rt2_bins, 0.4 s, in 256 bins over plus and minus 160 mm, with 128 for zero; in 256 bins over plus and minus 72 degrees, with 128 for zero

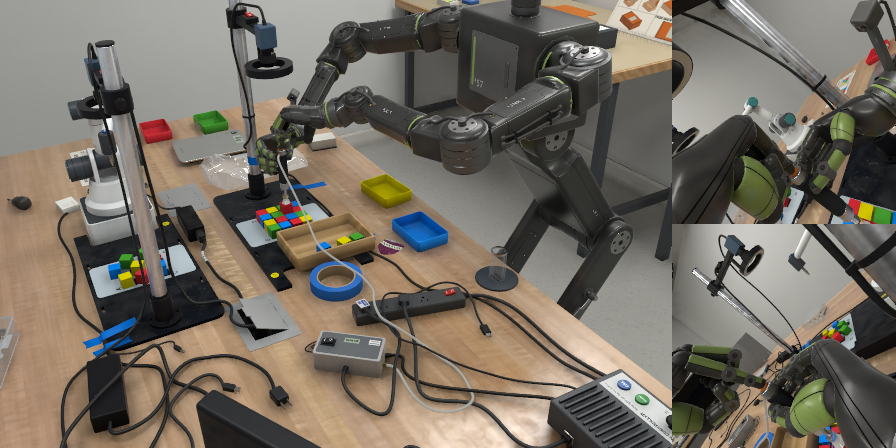R 562 -182 169, 11 99 -1, 99 -11 6, 18, tips 15 28 124, 21 61 125, 4 60 125, -12 59 122, -28 57 109. L 559 -171 204, 50 -26 -83, -54 65 -53, 0, tips 21 -44 80, 17 -48 125, 6 -44 74, -10 -40 66, -22 -39 60. Base. Camera 1064 1195 846, -36 -78 -51, -89 44 -5

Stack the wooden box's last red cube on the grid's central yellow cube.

0 128 128 137 128 128 128 247 129 128 128 128 128 128 128 128 128 128 128 128 128 128 128 129 128 137 128 128 128 255 128 128 128 128 128 128 128 128 128 128 128 128 128 128 128 128 128 128
